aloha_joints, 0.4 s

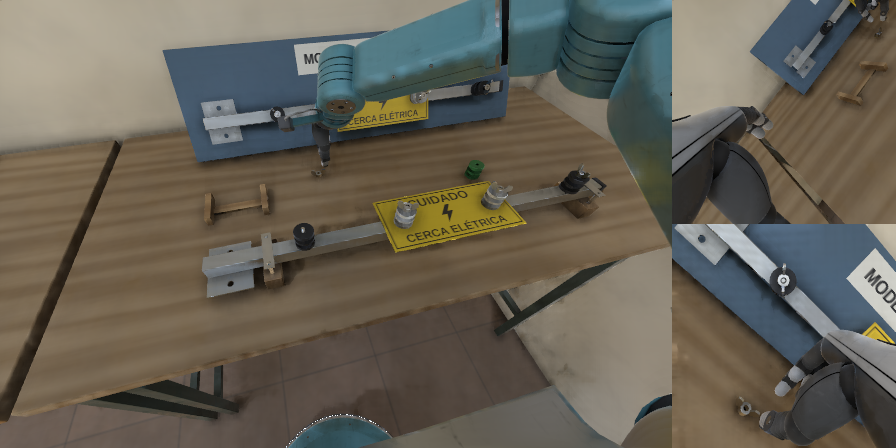R joints 122 19 -124 85 74 -52 78, 648 -108 53, 0 0 -100, 100 -4 0, 12, tips 15 28 124, 15 65 126, 7 44 74. L joints 125 85 -82 125 94 -81 27, 432 340 212, -1 0 -100, -97 26 1, 96, tips 15 33 110, 21 -126 110, 4 -126 112. Torso joints 224. Base. Head -14 51. Camera 177 -19 412, 61 -15 -78, -24 -97 0
[2.181, 1.492, -1.436, 2.190, 1.632, -1.416, 0.472, 1.00, 0.015, 0.033, 0.110, 0.021, -0.126, 0.110, 0.004, -0.126, 0.112, 2.133, 0.330, -2.171, 1.481, 1.286, -0.902, 1.370, 0.12, 0.015, 0.028, 0.124, 0.015, 0.065, 0.126, 0.007, 0.044, 0.074, 0.224, 0.000, 0.000, 0.000, -0.247, 0.895]

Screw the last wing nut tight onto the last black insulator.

[2.181, 1.492, -1.436, 2.189, 1.632, -1.415, 0.471, 1.00, 0.015, 0.033, 0.110, 0.021, -0.126, 0.110, 0.004, -0.127, 0.112, 2.097, 0.313, -2.182, 1.480, 1.233, -0.910, 1.448, 0.03, 0.015, 0.036, 0.122, 0.016, 0.057, 0.124, 0.006, 0.043, 0.074, 0.224, 0.000, 0.000, 0.000, -0.245, 0.895]
